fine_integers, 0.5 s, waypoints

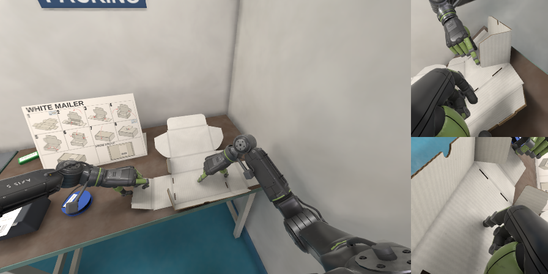R 478 -181 863, 19 -3 -98, 10 99 -1, 71, tips 16 -11 123, 15 107 123, 6 44 74, -10 40 66, -22 39 60. L 492 109 890, 7 -32 -94, 10 94 -32, 25, tips 17 -18 107, 17 -72 108, 7 -44 74, -10 -40 66, -21 -40 59. Base. Head -18 40. Camera 98 -22 1426, 73 -24 -64, -31 -95 0
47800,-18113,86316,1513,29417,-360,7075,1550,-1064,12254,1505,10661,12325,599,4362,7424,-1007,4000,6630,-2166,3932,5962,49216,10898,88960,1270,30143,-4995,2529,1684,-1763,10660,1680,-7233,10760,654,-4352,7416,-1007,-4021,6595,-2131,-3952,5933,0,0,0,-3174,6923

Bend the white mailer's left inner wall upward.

47475,-18482,84215,1402,29676,-1390,5499,1671,-690,12348,2043,9155,12723,601,4361,7414,-1034,3996,6651,-2147,3937,5956,48847,6494,91407,1509,29659,-8117,1423,1694,-2796,10578,1683,-7238,10756,655,-4353,7426,-1014,-4019,6606,-2098,-3957,5937,1,-14,-15,-3170,6923
